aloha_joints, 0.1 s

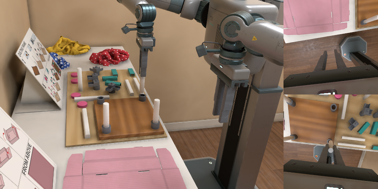R joints 103 22 -98 126 -83 80 -75, 432 -38 161, 1 -1 -100, -3 -100 1, 20. L joints 86 95 -66 141 106 -102 47, 313 450 221, 0 0 -100, -2 -100 0, 31. Torso joints 691. Base. Camera 713 1100 640, -21 -87 -45, -97 22 4
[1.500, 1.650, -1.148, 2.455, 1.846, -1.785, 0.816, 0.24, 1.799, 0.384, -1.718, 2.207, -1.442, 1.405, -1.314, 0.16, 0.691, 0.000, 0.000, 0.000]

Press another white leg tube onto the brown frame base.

[1.500, 1.651, -1.148, 2.456, 1.847, -1.784, 0.816, 0.24, 1.790, 0.373, -1.719, 2.202, -1.453, 1.399, -1.307, 0.00, 0.691, 0.000, 0.000, 0.000]
